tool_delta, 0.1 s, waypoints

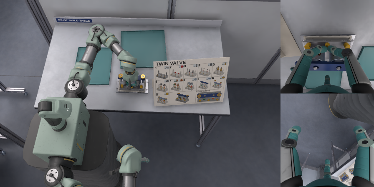R -62 1250 237, 0 100 0, 6 0 100, 142, tips 0 -82 147, 71 41 147, -71 41 147. L -79 1364 759, 1 100 0, -89 1 -45, 70, tips 0 9 146, 6 -4 145, -97 -56 127. Base. Camera 1436, -2 89 45, 100 2 0

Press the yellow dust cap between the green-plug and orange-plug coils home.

R498500500500500500500 L498501516499500500496t500496501i499504502m499499500 B499500500
